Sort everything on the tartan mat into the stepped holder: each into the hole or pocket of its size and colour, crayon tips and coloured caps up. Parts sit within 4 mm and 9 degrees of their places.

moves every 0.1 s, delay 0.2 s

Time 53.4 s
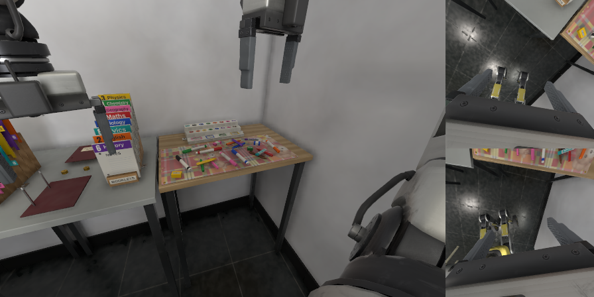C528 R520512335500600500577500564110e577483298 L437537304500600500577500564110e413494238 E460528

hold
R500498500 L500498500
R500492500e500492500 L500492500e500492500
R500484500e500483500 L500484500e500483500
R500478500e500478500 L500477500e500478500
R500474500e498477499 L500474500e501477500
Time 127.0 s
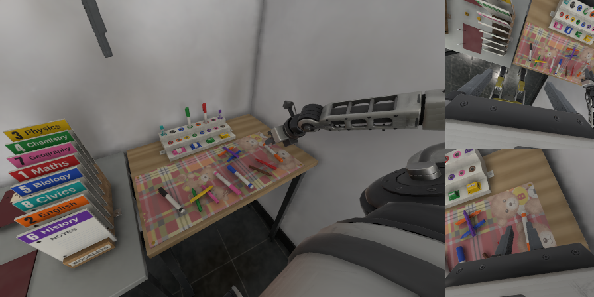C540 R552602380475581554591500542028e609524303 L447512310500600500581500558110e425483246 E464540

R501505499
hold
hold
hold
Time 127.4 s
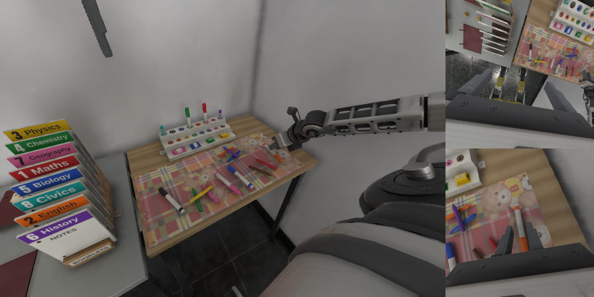C540 R554605379476581553591500541028e609524303 L447512310500600500581500558110e425483246 E464540

R499508500
R499516500
R499517500
R499513500
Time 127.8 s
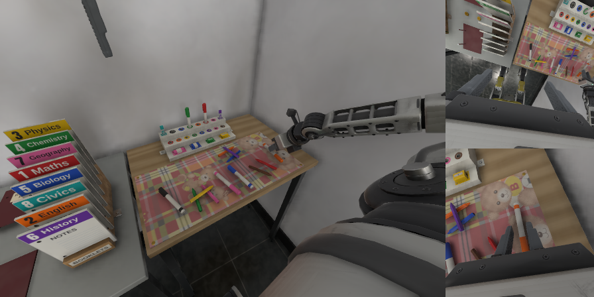C540 R554608379476581553591500541028e608525304 L447512310500600500581500558110e425483246 E464540

R501508500
hold
hold
hold
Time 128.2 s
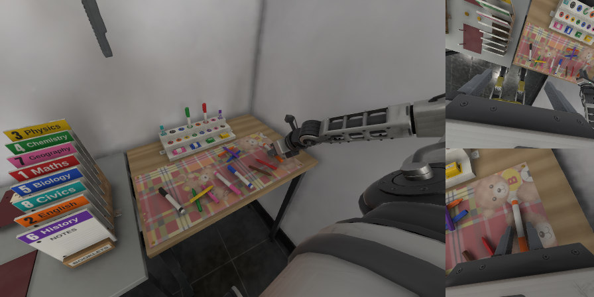C540 R554612378476581553591500541028e607527305 L447512310500600500581500558110e425483246 E464540

R499499500500500500483
hold
hold
hold
R498495501500501501500
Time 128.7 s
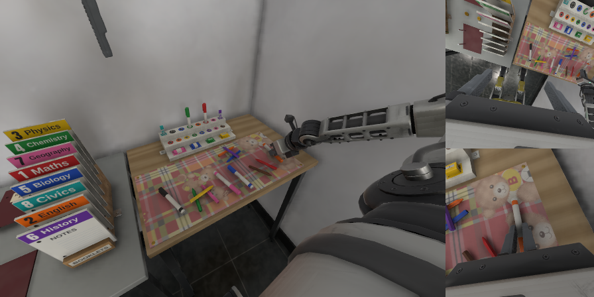C540 R554612378476581553591500541013e607527305 L447512310500600500581500558110e425483246 E464540

R495487502499503502497
R490480505498508506500
R483479507497516512500
R477479509495522517500
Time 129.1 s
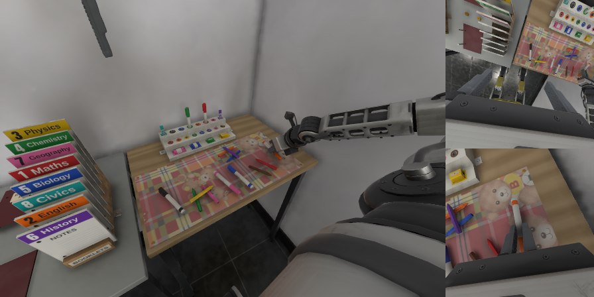C540 R550606380475581554594508532013e608526305 L447512310500600500581500558110e425483246 E464540

R472481511494526521500
R470482512494527522500
R470484512494527523500
R470485512493527523500
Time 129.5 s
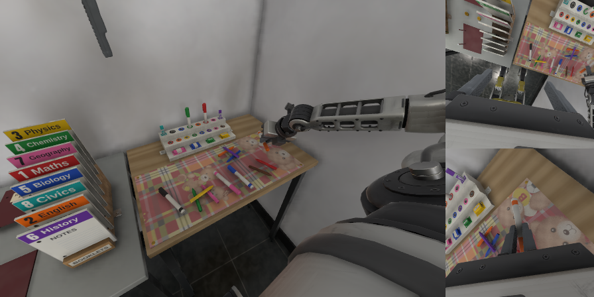C540 R540598384473578556594534498013e605530308 L447512310500600500581500558110e425483246 E464540

R468486513492527524500
R467487513492527524500
R468487513492527524500
R468488513492526524500
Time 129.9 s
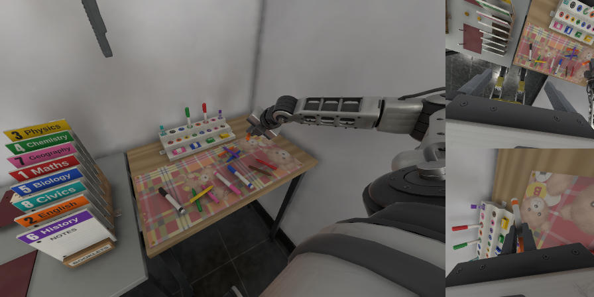C540 R524591390469574560562563454013e599537315 L447512310500600500581500558110e425483246 E464540

R468488513492526525500e480512516
R467489513492525525500e478511516
R467489514491525525500e476515515
R467491514490525526500
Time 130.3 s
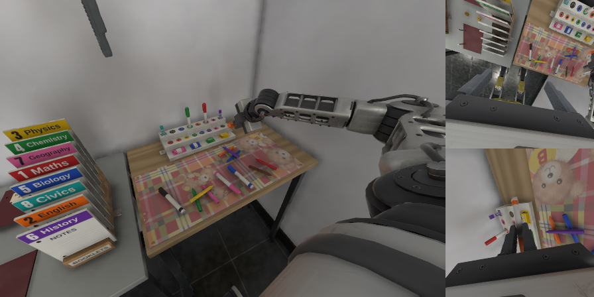C540 R511587395466570563520571432013e590543322 L447512310500600500581500558110e426483246 E464540

R467491514491524526500
R467491513491523526500
R468492513490523526500
R468494514490523527500
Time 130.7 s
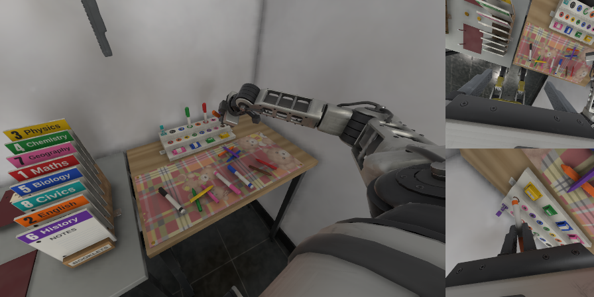C540 R495582402463565566462554425013e578551327 L447512310500600500581500558110e426483246 E464540

R468494515490523527500
R470496514490521525500
R472497513491518523500
R477499511492515519500
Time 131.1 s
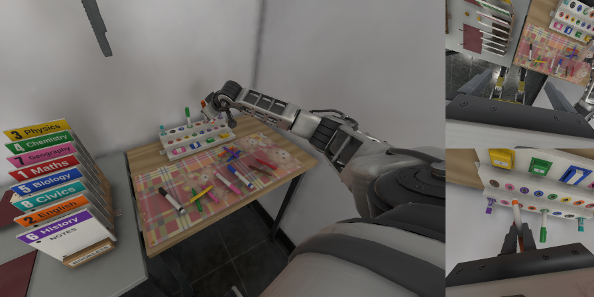C540 R483580408461561568427524436013e564558330 L447512310500600500581500558110e426483246 E464540

R481502510494511514500
R486504508497507509500
R491505506499503504500
R496504504
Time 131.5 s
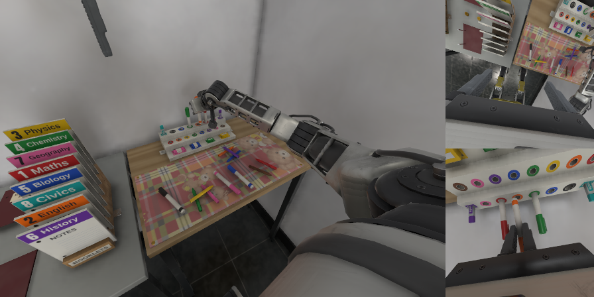C540 R474581412459559570414501449013e554561331 L447512310500600500581500558110e426483246 E464540

hold
hold
hold
hold
R499501500
